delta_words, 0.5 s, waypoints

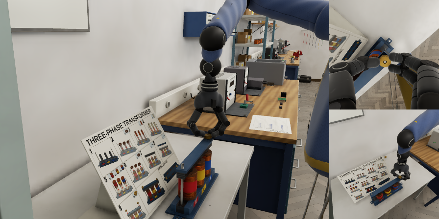R 166 385 1056, 0 100 0, 97 0 26, 19, tips 0 -21 158, 15 19 160, -15 21 160. Base. Camera 551, 0 26 97, 100 -1 0

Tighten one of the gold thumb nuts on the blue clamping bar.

R down 1 cw 56 close 15t500506497i500494497m500492496 B500500500
